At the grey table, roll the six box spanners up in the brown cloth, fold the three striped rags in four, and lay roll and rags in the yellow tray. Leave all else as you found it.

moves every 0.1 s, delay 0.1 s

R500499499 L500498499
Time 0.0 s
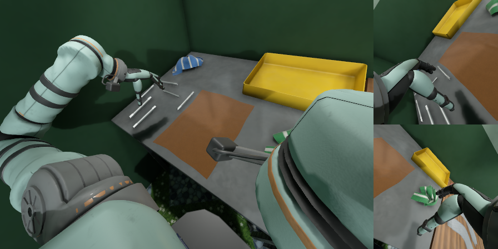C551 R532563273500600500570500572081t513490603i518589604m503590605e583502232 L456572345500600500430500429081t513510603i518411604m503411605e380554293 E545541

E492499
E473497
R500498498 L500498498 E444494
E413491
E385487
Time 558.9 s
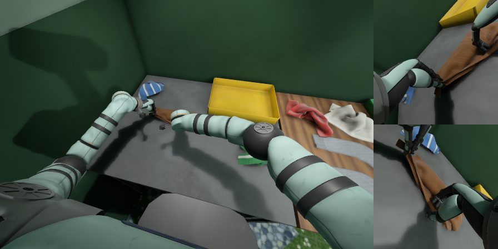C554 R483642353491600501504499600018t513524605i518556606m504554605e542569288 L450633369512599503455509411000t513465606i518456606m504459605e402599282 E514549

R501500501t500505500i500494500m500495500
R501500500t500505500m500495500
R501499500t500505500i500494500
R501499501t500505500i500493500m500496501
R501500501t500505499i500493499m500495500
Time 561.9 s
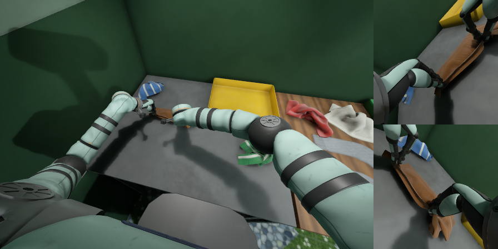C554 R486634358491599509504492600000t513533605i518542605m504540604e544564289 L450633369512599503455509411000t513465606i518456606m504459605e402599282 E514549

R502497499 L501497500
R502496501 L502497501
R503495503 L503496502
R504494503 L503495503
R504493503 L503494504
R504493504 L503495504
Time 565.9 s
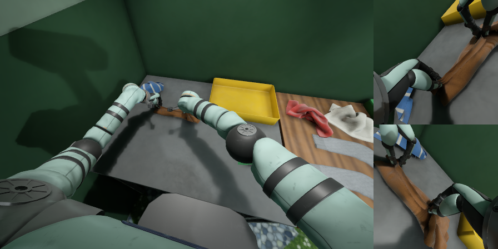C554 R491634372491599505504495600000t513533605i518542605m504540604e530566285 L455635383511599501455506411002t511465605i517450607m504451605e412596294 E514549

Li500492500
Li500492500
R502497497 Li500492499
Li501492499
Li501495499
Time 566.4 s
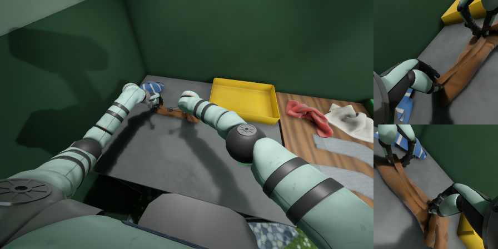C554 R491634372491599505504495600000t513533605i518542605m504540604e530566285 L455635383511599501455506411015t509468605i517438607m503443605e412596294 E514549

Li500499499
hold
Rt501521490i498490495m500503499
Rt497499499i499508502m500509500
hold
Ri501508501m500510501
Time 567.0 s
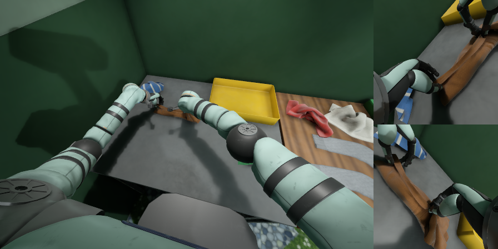C554 R491633372491599505504495600000t513534604i516545606m504543604e531566285 L455635383511599501455506411017t509468605i517435606m503443605e412596294 E514549

Ri501508501m500510501
Ri500508501
Ri500508500
Ri500508500
Ri500508499
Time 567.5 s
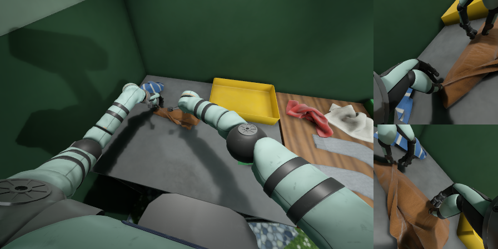C554 R491633372491599505504495600012t510532604i517557608m504556605e530566285 L455635383511599501455506411017t509468605i517435606m503443605e412596294 E514549

Ri501508499
Ri501507499
Ri500503498
Ri500499498
Ri500498499
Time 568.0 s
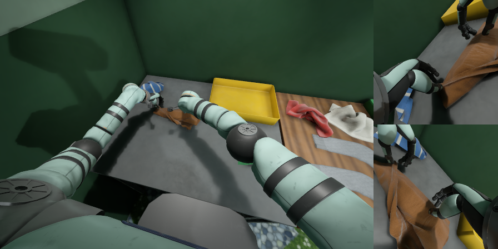C554 R491633372491599505504495600018t510532604i518567606m504556605e530566285 L455635383511599501455506411017t509468605i517435606m503443605e412596294 E514549

hold
R502498497501500500500 L501498499
R502497498 L501498500
R502496500502500500500 L502497501
R502496501503500500500 L502496502501500500500
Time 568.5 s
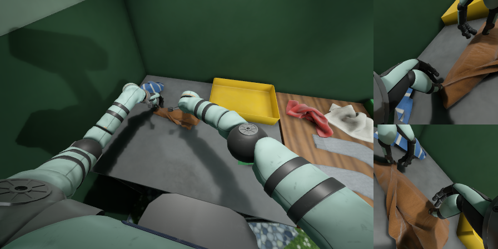C554 R491633372491599506504494600017t510532604i518565605m504556605e531566285 L455635383511599501455506411017t509468605i517435606m503443605e412595295 E514549

R502495501504500500500 L502495503
R503494501505500500500 L503493504502500499500
R505492500505499499500 L502491503503500499500
R507489497504498499500 L500489500502499499500
R509486493504496500500 L499486498502498500500
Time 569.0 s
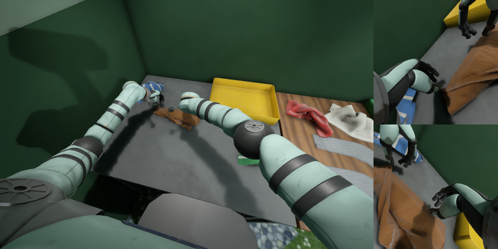C554 R493631374492599514503486599017t510532604i518565605m504556605e535565287 L456632386512599504455509411017t509468605i517435606m503443605e413595296 E514549

R510484491504495500500 L498483496503498500500
R513484488504494500500 L497482494503498500500
R517485485504492500500 L496484491503498500500
R522487481504489500500 L495486488503499500500
R527490477504487500500 L495487486502499500500
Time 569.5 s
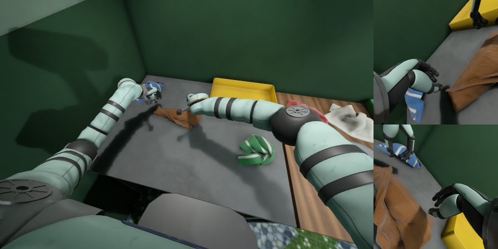C554 R501623367490597522488477597017t510532604i518565605m504556605e562558291 L454624382512599510458514410017t509468605i517435606m503443605e407595292 E514549

R531493474503486500500 L495488484502499501500
R533494473503486500500 L495490482502499501500
R533494472504485500500 L494491482502499501500
R533494472504485500500e544492482 L494490483502499501500e492504487
R533495472504485500500 L494490482502499501500
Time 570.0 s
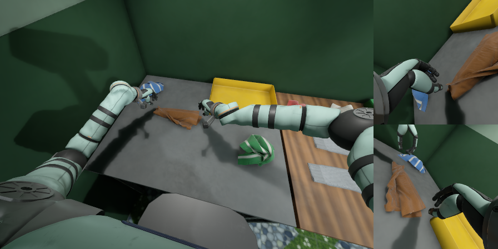C554 R516620355484595526466470589017t510532604i518565605m504556605e585556286 L450619375510598514460517410017t509468605i517435606m503443605e402596286 E514549

R533495473504485500500 L495491482502499500500
R532495474504485500500 L495491483502499500500
R529495477503486500500 L495491485502499501500
R523497481502489500500 L496493488
R516497487502493500500 L497495492501500501500
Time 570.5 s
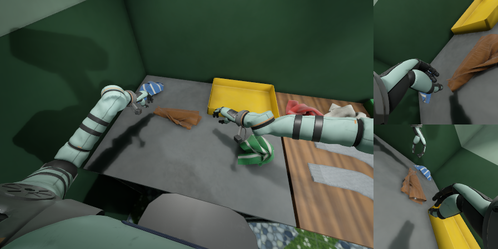C554 R533617340477593529443463573017t510532604i518565605m504556605e608551270 L447615366509598518462520410017t509468605i517435606m503443605e396598278 E514549

R509498493501496500500 L498497495
R504499497
hold
hold
hold
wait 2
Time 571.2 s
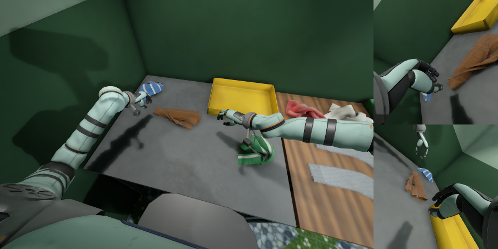C554 R535617338476593528440463571017t510532604i518565605m504556605e610551268 L446614365508598519461521410017t509468605i517435606m503443605e395598277 E514549

R500499500
hold
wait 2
R503497498501500501500t503487500i500495500m500504500 L505498495t503512500i500507500m500498500
R507496496t503481500i500501500m500510500 L511498492500501500500
R513494494502501501500t502477500i500507500m500515500 L519498487499503500500
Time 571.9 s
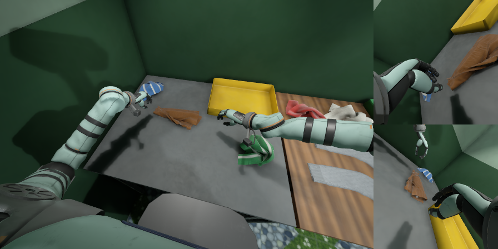C554 R536617339475592529440462571019t511529604i518564605m504557605e611551268 L447615364508598519462521410018t510470605i517436606m503443605e395598277 E514549

R518492493503502502500i500509500 L526498482499504500500
R521491491503502503500 L532498478499504501500
R523491490504502503500 L535498476499505501500
R524491491504503503500 L536498476499505501500e517510503
R524490491504503503500 L536498476498505500500e519511503
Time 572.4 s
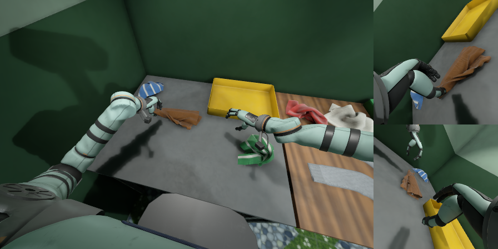C554 R546613335473590535444456570052t513507604i518572605m504572605e618553257 L462614354508598517455519413026t512480605i517442606m503441605e400601277 E514549

R524490491504502503500 L536498476498505500500
R523491491504502503500 L535498476499505501500
R523491491503503503500 L535498475499505501500
R523490491503503503500 L535499475498505500500
R522491491504502503500 L536500476498506500500
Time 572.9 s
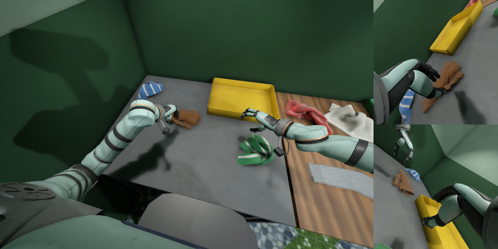C554 R559608331470586542450448570053t513507604i518572605m504572605e625556242 L482614341508599514447516417026t512480605i517442606m503441605e410607278 E514549

R521492491504502502500 L536501477499506501500
R520493491504503502500 L536502479499505501500
R518494490504503502500 L536505480498505501500
R517496490503502502500 L536507481498505501500
R515497490503502502500 L536509482498505501500
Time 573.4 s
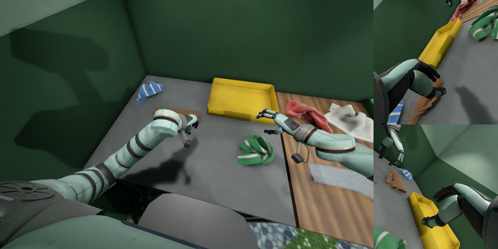C554 R571604326469581550456441568053t513507604i518572605m504572605e628559228 L502616328507599510438512422026t512480605i517442606m503441605e425611280 E514549

R515497490503503502500 L537509482498506501500
R515497490503503502500 L536509482498506501500
R514497490503503502500 L536510482498505501500e524496508
R514497490503503501500 L537510482498505502500e518488521
R515498490503502501500 L536509482498505501500e518485525
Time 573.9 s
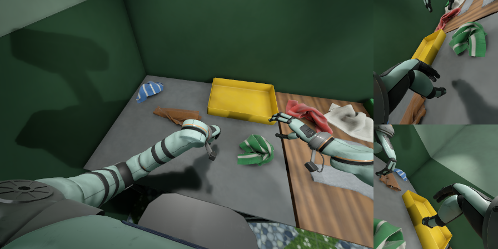C554 R580603321468577555462436567053t513507604i518572605m504572605e627564216 L523622318505600506431507428026t512480605i517442606m503441605e440611282 E514549

R515498490503502502500 L536510483498505501500e521484523
R514497490503503502500 L536510483498506501500e526487515
R514497490503503501500 L535509482498506501500e529492504
R513497491503502501500 L533508483498505501500e529494499
R511498492503502501500 L529507486498504501500
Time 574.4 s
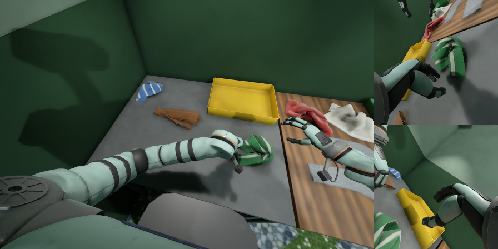C554 R588602315469573561467432565053t513507604i518572605m504572605e626567206 L544629308501600502423502436026t512480605i517442606m503441605e453604290 E514549

R508498494502502501500e496508490 L521505490498503500500
R504498496e497506494 L512502494499502500500
R501498498 L505500496
hold
hold
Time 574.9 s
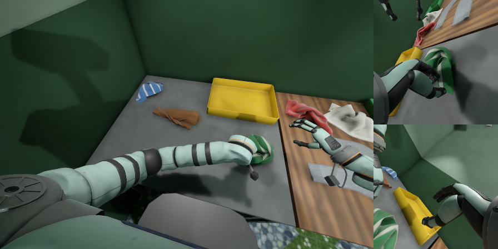C554 R593602313469571564470429564053t513507604i518572605m504572605e624570202 L554632304499600500420499440026t512480605i517442606m503441605e462602289 E514549

hold
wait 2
R497498500 L498498500
hold
L498499500
hold
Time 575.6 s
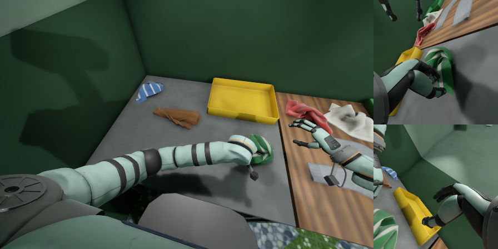C554 R592602313469571564469429564053t513507604i518572605m504572605e624570202 L554632304500600499420500440026t512480605i517442606m503441605e462602289 E514549

hold
L499501500
L500504500500501500500
L500507500500502500500
L500509501500502500500
L500509501500502499500
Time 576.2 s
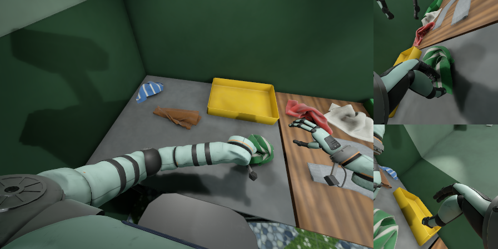C554 R592602313469571564469429564053t513507604i518572605m504572605e624570202 L554634304499600499419499441026t512480605i517442606m503441605e462602289 E514549

L500509501500502499500
L500509500500502500500
L500509500500502500500
L500507500500502500500
L500505500
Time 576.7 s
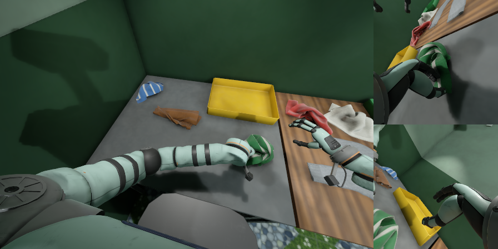C554 R592602313469571564469429564053t513507604i518572605m504572605e624570202 L555641305500600499417499445026t512480605i517442606m503441605e461602290 E514549

Li500499500
hold
Li501498500m501498501
hold
L499502499t500497500i500501500m500501501
L500502499t500494500i500503501m500504501
L500502500
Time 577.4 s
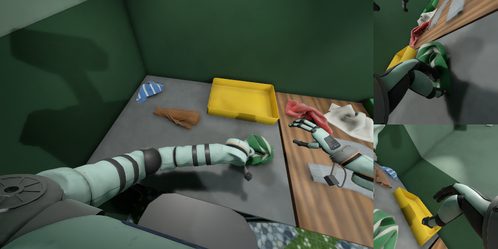C554 R592602313469571564469429564053t513507604i518572605m504572605e624570202 L555641305500600500416500445024t512480605i518443605m504443605e461602290 E514549

L500502500t500495500i500504500m500504500
Lt500495500i500505500m500505500
L499503499t500495500i500505500m500505500
L499502500t500495500i500504500m500504500
L499503500t500495500i500505500m500504500
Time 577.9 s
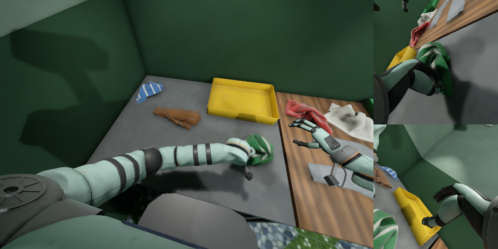C554 R592602313469571564469429564053t513507604i518572605m504572605e624570202 L556641305500600500416500445010t512472605i517449605m503450605e462602290 E514549

L499503500t500495500i500505500m500504500
L499502500t500494500i500505500m500504501
L499503500t500494500i500505500m500504500
Lt500494499i500505499m500505500
Lt500494499i500506499m500505500
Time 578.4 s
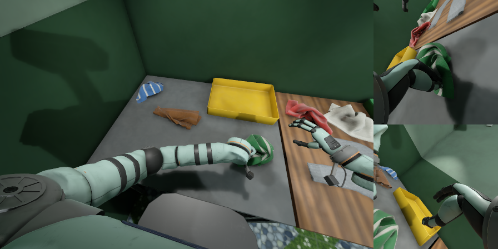C554 R592602313469571564469429564053t513507604i518572605m504572605e624570202 L557641306500600500416500445000t512465605i517455606m503455605e463601290 E514549

Lm500505500
Li500503499m500501500
Lt502485495i499509497m500504498
Lt504471486i498518491m501509495
Lt506462479i497524487m501512494
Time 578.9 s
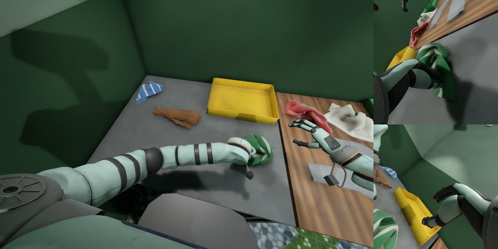C554 R592602313469571564469429564053t513507604i518572605m504572605e624570202 L557641306500600500416500445000t511461605i518459605m503461604e463601290 E514549

Lt506465480
hold
L498501499m501511494
L498499499
L498496499
L498492500
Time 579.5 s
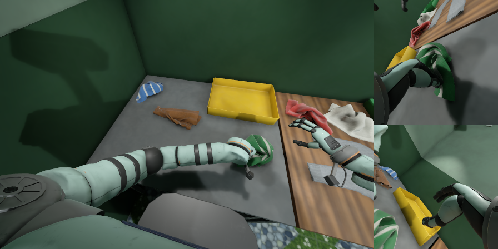C554 R592602313469571564469429564053t513507604i518572605m504572605e624570202 L557641306500600499416499445000t511458604i518461605m503461605e463601290 E514549

L498488500501500499500
L498485500501501498500
L498482501502500497500
L497479501503500495500e495498506
L497478501503500495500t501503501i500498501m500497501
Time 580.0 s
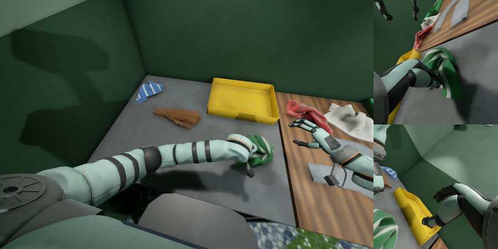C554 R592602313469571564469429564053t513507604i518572605m504572605e624570202 L556634306503600502416504445000t511458604i518461605m503461605e462601291 E514549

L497478502503500495500t501505501
L498481501503500495500
L498487500502500497500
L498492500501500498500t501498499i499504499m500500499
L499496500501500499500t501498499i500503499
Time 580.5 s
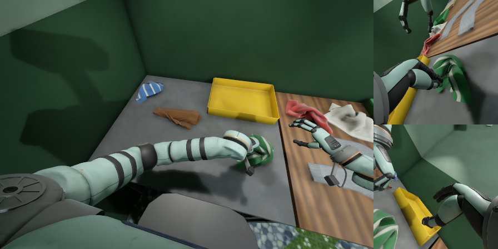C554 R592602313469571564469429564053t513507604i518572605m504572605e624569202 L556625307511599507417513446000t512462604i518457606m503459605e459601293 E514549

Lt501500499i500502499m500499500
Lt501501500i500501500m499498501
Lt500502499i500499500
Lt500500499i500499500
hold
Lt501498499i501500500m500499501
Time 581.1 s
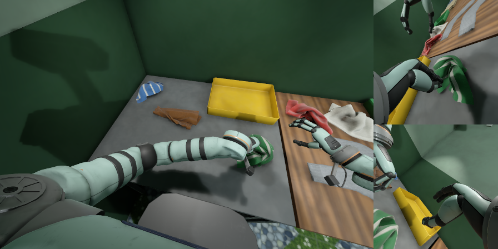C554 R592602313469571564469429564053t513507604i518572605m504572605e624569202 L556624307512599507417514446000t511463603i518460605m502458605e458601293 E514549

Lt501498499
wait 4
L499501498500499500500t500501500i501497501m500498500
L499503497t500511501i501488502m499490501
L498505496500498501500t500520501i502480502m498482501
L498507495499497501500t500520500i500479500m500483500
L499507495499497500500t501514500i499484499m501488499
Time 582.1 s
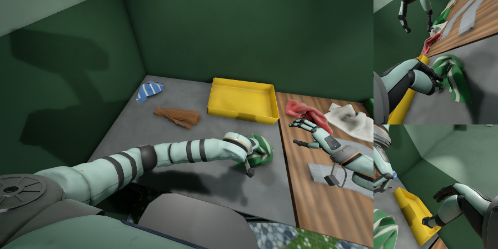C554 R592602313469571564469429564053t513507604i518572605m504572605e624569202 L556626307511599507418513444009t511472604i520451607m502449606e459602292 E514549

L499507495500498500500t501506500i498492498
L499507495500498501500
L499507495499497501500i499500499m501499500
L499507496500497501500i499501500
L499507496500498501500
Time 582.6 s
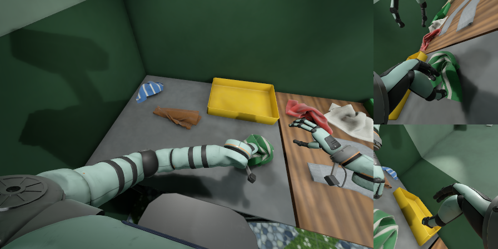C554 R592602313469571564469429564053t513507604i518572605m504572605e624569202 L555631304509599506421511440035t512485604i519436605m503438605e459604288 E514549

L499508496499498500500t501499501
L499508497
L499509498500499500500
L499509499
L499509499
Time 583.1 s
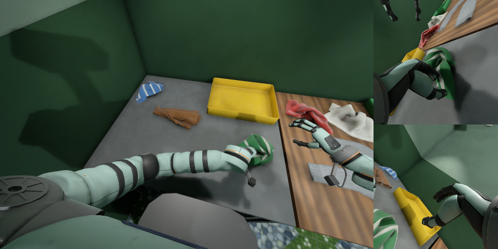C554 R592602313469571564469429564053t513507604i518572605m504572605e624569202 L555637303508599506423510437034t512484605i518437606m503437605e460605286 E514549

L499509499e499498502
L499507499
L499505499
hold
Lt501500500
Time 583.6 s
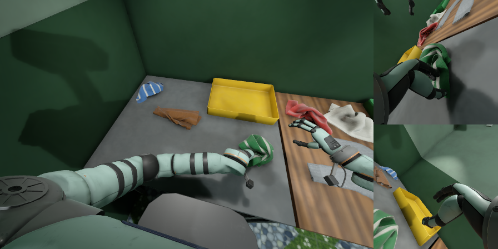C554 R592602313469571564469429564053t513507604i518572605m504572605e624570202 L556641303508599506423510437033t512483605i518437606m503437605e459605286 E514549

L499502500i500501500
hold
Lt501499500i500502500m500501500
Lt501495500i500506500m500505500
L499502499500500500500
L498502499500500501500i500506500m500505500
L498502499499500501500t500495500i500507500m500505500
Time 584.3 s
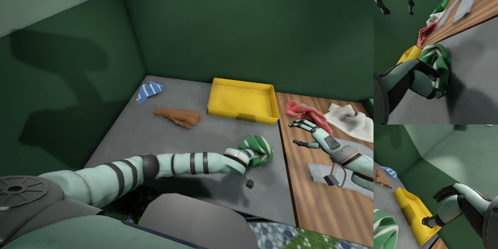C554 R593602313469571564469429564053t513507604i518572605m504572605e624570202 L556641303508600506423510437028t512481605i518441606m503441605e460605286 E514549

L498502499499500501500i500507500m500505500
L498502499499500501500t500495500i500508499m500505500
L497502499499500502500t500495500i500503499m500505500
L497502498499500502500t500495500m500505500
L497502498499500502500t500495500m500505500
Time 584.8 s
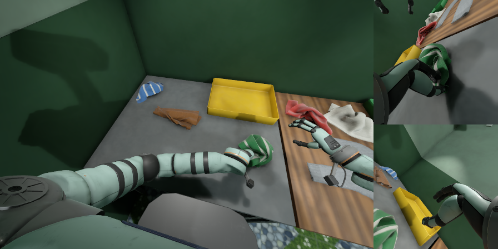C554 R592602313469571564469429564053t513507604i518572605m504572605e624570202 L555641302506600504423508437016t513475605i518446606m503447605e460605286 E514549

L497502499498500502500t500494500m500506500
Lt500494500m500501500
L497503499499500502500t500494499
L497503498499500502500t500493499
hold
